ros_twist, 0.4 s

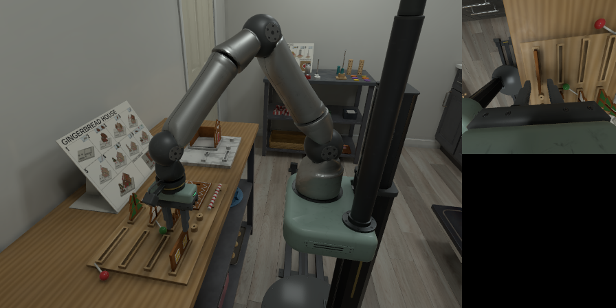R 409 311 118, 0 0 -100, 100 -2 0, 34. Base. Camera 141 827 620, 20 -86 -47, -98 -22 -2

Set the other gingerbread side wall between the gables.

twist: {linear: {x: -0.003, y: 0.020, z: -0.042}, angular: {x: 0.00, y: 0.00, z: 0.03}}
gripper: {position: 0.034}
cmd_vel: {linear: {x: 0.000, y: 0.000}, angular: {z: 0.000}}
